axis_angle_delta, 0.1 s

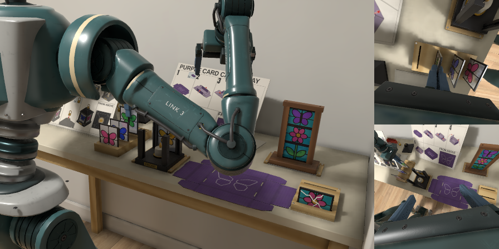R 318 -373 1166, 56 31 -77, 48 -87 -1, 110. L 510 53 915, 0 -9 -100, -100 -1 0, 3. Base. Camera -538 -705 1352, 84 41 -35, 46 -89 5

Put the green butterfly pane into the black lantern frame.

right position: 0.0 0.0 0.0
left position: -0.2 -0.4 5.0; rotation: 0.00 -0.02 1.00 3.0; gripper: 0.0
base: 0.0 0.0 0.0
